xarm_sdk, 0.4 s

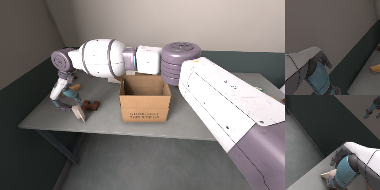R 668 302 956, 5 -22 -97, -18 96 -23, 36, tips 21 30 153, 30 86 154, 6 87 154. L 662 604 1099, 17 15 -97, -59 -78 -22, 46, tips 21 -13 153, 21 -103 155, 8 -54 92. Base. Head -7 43. Camera 212 -10 1415, 73 -9 -68, -12 -99 0
right.set_servo_cartesian([667.8, 301.7, 955.6, -167.0, 0.4, -169.0])
right.set_gripper_position(260)
right.move_thumb(21.2, 29.8, 153.1)
right.move_index(30.1, 86.4, 154.2)
right.move_middle(5.9, 86.7, 154.3)
left.set_servo_cartesian([661.6, 604.0, 1098.9, -167.2, -2.6, -37.6])
left.set_gripper_position(325)
left.move_thumb(21.3, -12.8, 153.5)
left.move_index(21.4, -103.2, 154.7)
left.move_middle(8.4, -54.2, 92.5)
base.move(0.0, 0.0, 0.0)
head.move(-6.9, 42.8)

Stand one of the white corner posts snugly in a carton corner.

right.set_servo_cartesian([671.8, 306.1, 931.5, -167.0, 0.4, -169.0])
right.set_gripper_position(258)
right.move_thumb(21.0, 30.0, 153.2)
right.move_index(30.1, 86.0, 154.3)
right.move_middle(5.5, 86.6, 154.3)
left.set_servo_cartesian([661.6, 604.1, 1098.6, -167.2, -2.6, -37.6])
left.set_gripper_position(327)
left.move_thumb(21.2, -12.8, 153.3)
left.move_index(21.4, -102.9, 154.7)
left.move_middle(8.4, -54.2, 92.6)
base.move(0.0, 0.1, 0.0)
